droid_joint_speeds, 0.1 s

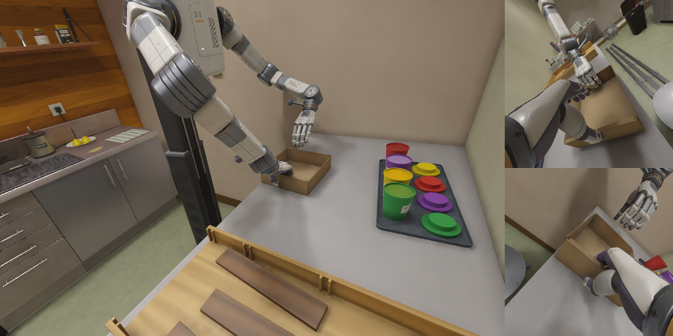R joints 59 38 -125 87 10 7 41, 378 -106 22, 1 14 -99, 16 98 14, 3, tips 17 47 121, 22 66 125, 4 65 124, -13 63 121, -27 64 109. L joints 27 37 -53 85 97 -61 -82, 426 97 115, -5 -25 -97, 14 96 -26, 82, tips 15 2 124, 21 -95 125, 4 -95 125, -13 -96 121, -28 -97 106. Torso joints 906. Base. Camera 609 -816 512, -37 80 -48, 93 36 -13

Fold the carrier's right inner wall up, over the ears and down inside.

[0.03, -0.01, -0.02, 0.00, 0.00, 0.00, 0.02, 1.00, 0.000, 0.000, 0.000, 0.000, 0.000, 0.000, 0.000, 0.000, 0.000, 0.000, 0.000, 0.000, 0.000, 0.000, 0.000, 0.03, 0.00, 0.01, -0.09, 0.04, -0.05, -0.07, 0.14, 0.000, 0.000, 0.000, 0.000, 0.000, 0.000, 0.000, 0.000, 0.000, 0.000, 0.000, 0.000, 0.000, 0.000, 0.000, 0.000, 0.000, 0.000, 0.00]
